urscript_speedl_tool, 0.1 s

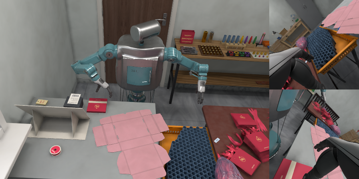R -180 1132 1288, -4 100 -1, 93 3 -35, 96, tips 15 -12 123, 21 106 124, 4 106 125. L 539 1121 1272, 0 100 0, 2 0 100, 96, tips 15 12 123, 21 -106 124, 4 -106 125. Base. Camera 2041, 3 64 77, 100 -5 0

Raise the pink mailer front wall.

speedl(in_tool([0.016, -0.045, 0.001, 0.21, 0.09, -0.04]), a=5) # right
rq_move(0) # right
set_thumb([0.000, 0.000, 0.000]) # right
set_index([0.000, 0.000, 0.000]) # right
set_middle([0.000, 0.000, 0.000]) # right
speedl(in_tool([0.000, 0.000, 0.000, 0.00, 0.00, 0.00]), a=5) # left
rq_move(0) # left
set_thumb([0.000, 0.000, 0.000]) # left
set_index([0.000, 0.000, 0.000]) # left
set_middle([0.000, 0.000, 0.000]) # left
set_base([0.000, 0.000, 0.00])
